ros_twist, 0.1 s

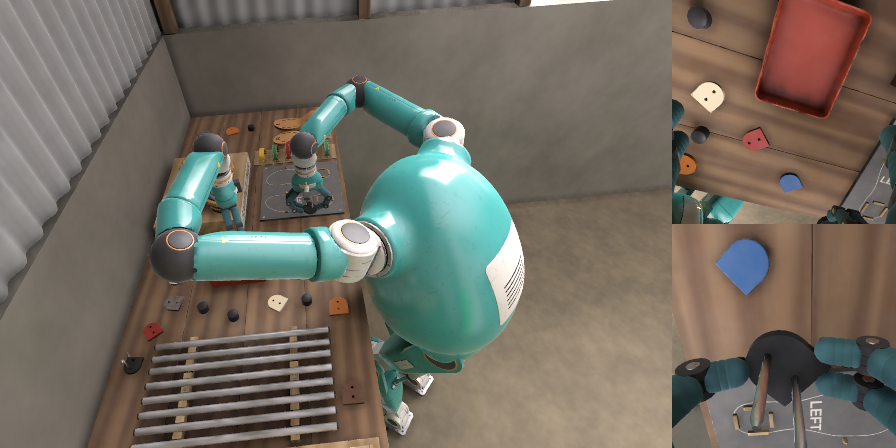R 384 -2 111, 1 1 -100, 77 64 1, 39, tips 0 -30 130, 12 26 131, -12 27 130. L 442 234 218, -1 -1 -100, 82 -58 0, 126, tips 0 75 145, 12 -74 147, -12 -74 147. Base. Camera -232 679 956, 43 -56 -71, -82 -57 -4

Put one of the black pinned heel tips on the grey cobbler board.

right_twist: {linear: {x: 0.053, y: -0.078, z: 0.007}, angular: {x: -0.01, y: 0.01, z: -1.68}}
right_gripper: {position: 0.024}
right_thumb: {thumb_x: 0.000, thumb_y: 0.003, thumb_z: -0.010}
right_index: {index_x: 0.000, index_y: 0.000, index_z: 0.000}
right_middle: {middle_x: 0.000, middle_y: 0.000, middle_z: 0.000}
left_twist: {linear: {x: 0.000, y: 0.000, z: 0.000}, angular: {x: 0.00, y: 0.00, z: 0.00}}
left_gripper: {position: 0.126}
left_thumb: {thumb_x: 0.000, thumb_y: 0.000, thumb_z: 0.000}
left_index: {index_x: 0.000, index_y: 0.000, index_z: 0.000}
left_middle: {middle_x: 0.000, middle_y: 0.000, middle_z: 0.000}
cmd_vel: {linear: {x: 0.000, y: 0.000}, angular: {z: 0.00}}
